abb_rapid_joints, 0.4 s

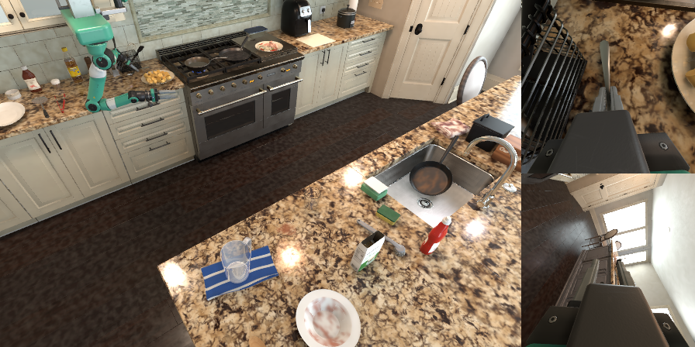R joints 22 -35 138 -158 21 88, 318 -295 214, 96 -25 -10, 1 -36 93, 34. L joints 65 36 51 -151 63 126, 322 649 23, 57 21 -80, 33 -94 -1, 8. Torso joints 402. Base. Camera -206 -2053 1159, 41 60 -69, 83 -56 0
T_ROB_R: MoveAbsJ [22.3,-34.9,138.4,-157.8,20.8,88.4], vmax, fine, tool0;
T_ROB_R: g_MoveTo 34.2;
T_ROB_L: MoveAbsJ [65.2,36.3,51.4,-151.4,62.7,126.3], vmax, fine, tool0;
T_ROB_L: g_MoveTo 8.0;
Set_torso [402.4];
Set_base [0.0,0.0,0.0];

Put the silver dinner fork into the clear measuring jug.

T_ROB_R: MoveAbsJ [22.5,-34.9,138.4,-157.4,20.9,88.0], vmax, fine, tool0;
T_ROB_L: MoveAbsJ [66.4,30.4,79.5,-153.1,83.2,135.8], vmax, fine, tool0;
T_ROB_L: g_MoveTo 0.2;
Set_base [0.1,0.0,0.0];
